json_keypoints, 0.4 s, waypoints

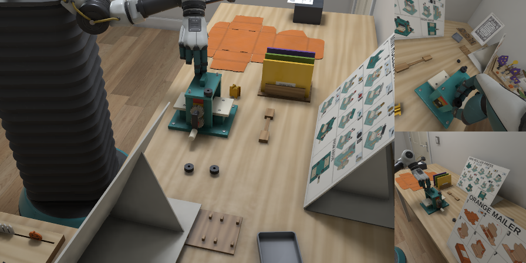R 521 -296 134, -1 1 -100, 1 -100 -1, 19, tips 15 29 125, 24 63 126, 7 62 126, -10 40 66, -22 40 59. Base. Camera 522 -1348 720, -1 79 -61, 100 0 -1
{"arm": {"points": [521.8, -297.6, 254.3, 520.9, -277.2, 134.5, 521.4, -315.8, 134.2], "thumb": [15.2, 28.8, 124.8], "index": [24.2, 62.9, 125.5], "middle": [6.6, 61.9, 126.3], "ring": [-9.8, 40.3, 66.1], "little": [-21.8, 39.6, 59.0]}, "base": [0.0, 0.0, 0.000]}

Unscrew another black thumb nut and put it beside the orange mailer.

{"arm": {"points": [520.6, -297.2, 254.3, 512.0, -290.1, 134.4, 527.8, -302.3, 134.2], "thumb": [17.0, 49.6, 118.4], "index": [22.2, 53.3, 122.1], "middle": [5.6, 53.0, 122.0], "ring": [-9.8, 40.3, 63.1], "little": [-20.8, 39.6, 57.0]}, "base": [-0.1, 0.0, 0.000]}
